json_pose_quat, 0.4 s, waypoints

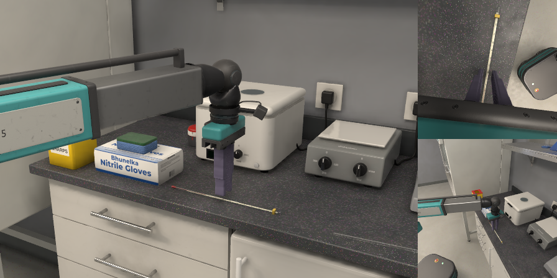R 398 -658 35, 0 0 -100, -71 70 0, 21. Camera -605 -343 510, 91 -25 -32, -27 -96 0
{"arm": {"position": [0.398, -0.658, 0.035], "rotation": [0.001, 0.387, -0.922, -0.001], "gripper": 0.021}}

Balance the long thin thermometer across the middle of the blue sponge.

{"arm": {"position": [0.398, -0.657, 0.027], "rotation": [0.001, 0.383, -0.924, -0.001]}}
